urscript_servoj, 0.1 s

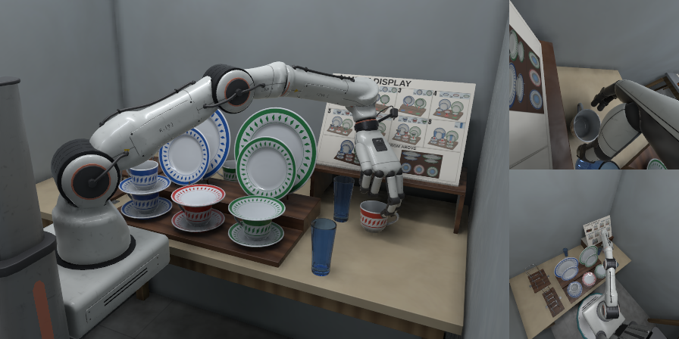R joints 35 60 43 -58 99 74, 616 -501 855, 12 12 -99, -69 -70 -17, 99, tips 21 6 177, 34 127 178, 9 127 178, -14 58 93, -31 56 85. Torso joints 454. Base. Camera -562 -669 1367, 85 39 -35, 42 -91 1
servoj([0.6119, 1.0421, 0.7532, -1.0054, 1.7357, 1.2929])
rq_move(69)
set_thumb([0.021, 0.006, 0.177])
set_index([0.034, 0.127, 0.178])
set_middle([0.009, 0.127, 0.178])
set_ring([-0.014, 0.058, 0.093])
set_little([-0.031, 0.056, 0.085])
set_torso([0.454])
set_base([0.000, 0.000, 0.0000])

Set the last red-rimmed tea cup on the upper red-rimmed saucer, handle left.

servoj([0.6086, 1.0470, 0.7848, -0.9886, 1.6842, 1.3317])
set_index([0.033, 0.127, 0.178])
set_middle([0.009, 0.126, 0.178])
set_little([-0.030, 0.056, 0.085])
set_base([0.000, 0.000, -0.0001])
